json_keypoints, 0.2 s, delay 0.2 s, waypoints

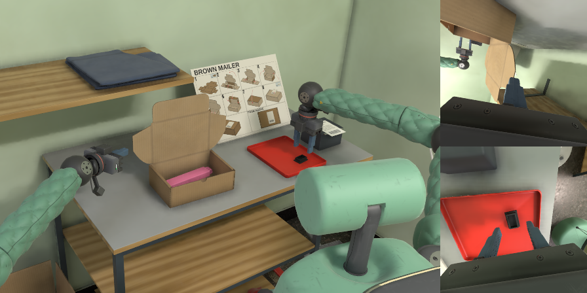R 918 -426 65, 0 0 -100, -93 -36 0, 54. L 897 240 163, 62 -76 -17, 78 63 0, 0. Base. Camera -506 530 972, 80 -35 -48, -38 -93 5
{"right": {"points": [917.8, -425.6, 185.0, 952.4, -412.8, 65.0, 883.5, -438.9, 65.0]}, "left": {"points": [822.4, 331.7, 183.9, 904.7, 246.2, 163.2, 889.2, 233.6, 163.2]}, "base": [0.0, 0.0, 0.000]}

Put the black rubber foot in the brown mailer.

{"right": {"points": [917.5, -426.7, 182.0, 952.3, -413.9, 62.1, 883.4, -440.1, 61.9]}, "left": {"points": [823.2, 331.6, 183.6, 905.2, 245.9, 163.1, 889.4, 233.2, 163.0]}, "base": [0.0, -0.1, 0.000]}
